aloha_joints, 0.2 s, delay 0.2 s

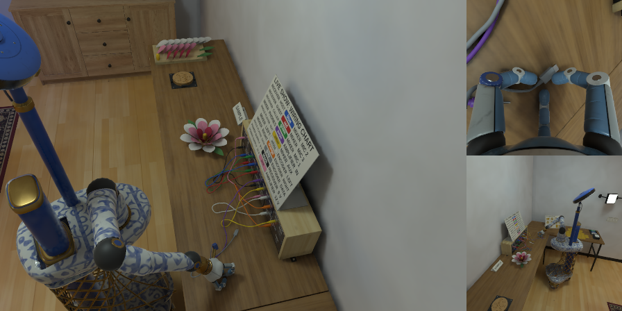R joints 104 68 51 114 69 -14 -82, 387 -395 9, 55 -13 -82, 20 -94 29, 27, tips 0 -21 132, 19 11 133, -19 11 132. Torso joints 590. Base. Camera 27 -902 1430, 38 56 -74, 86 -51 5
[1.817, 1.194, 0.890, 1.982, 1.210, -0.251, -1.432, 0.19, 0.000, -0.021, 0.132, 0.019, 0.011, 0.133, -0.019, 0.011, 0.132, 0.590, 0.000, 0.000, 0.000]

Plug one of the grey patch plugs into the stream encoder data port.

[1.818, 1.210, 0.891, 1.975, 1.189, -0.258, -1.426, 0.13, 0.000, -0.017, 0.133, 0.015, 0.008, 0.133, -0.015, 0.009, 0.132, 0.590, 0.000, 0.000, 0.000]
